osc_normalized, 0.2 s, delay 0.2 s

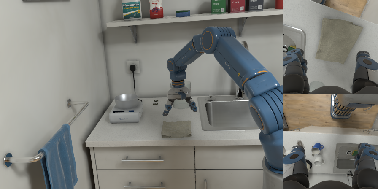R 357 -221 1279, 0 0 -100, 0 100 0, 115, tips 0 -72 116, 15 70 117, -15 70 117. L 527 453 1016, 1 -2 -100, -33 94 -2, 115, tips 0 71 116, 15 -70 117, -15 -70 118. Camera -790 423 1514, 94 15 -30, 13 -99 -8

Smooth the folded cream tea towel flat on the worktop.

[0.000, 0.000, 0.000, 0.000, 0.000, 0.000, -1.00, 0.000, 0.000, 0.000, 0.000, 0.000, 0.000, 0.000, 0.000, 0.000, -0.170, -0.011, 0.154, 0.009, 0.001, -0.092, -1.00, 0.000, 0.000, 0.000, 0.000, 0.000, 0.000, 0.000, 0.000, 0.000]
